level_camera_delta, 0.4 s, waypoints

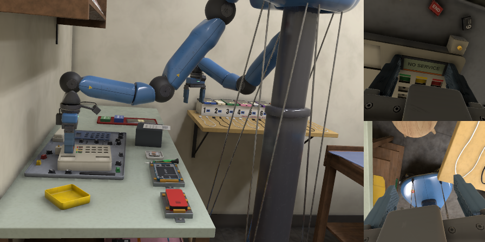R 90 306 2006, 0 100 0, 83 0 56, 94. L -360 390 1265, 0 100 0, -21 0 98, 75. Base. Camera 441, 2 21 98, 100 -8 0

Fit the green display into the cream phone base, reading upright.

R499500500 L500503500500500500515 B500500500
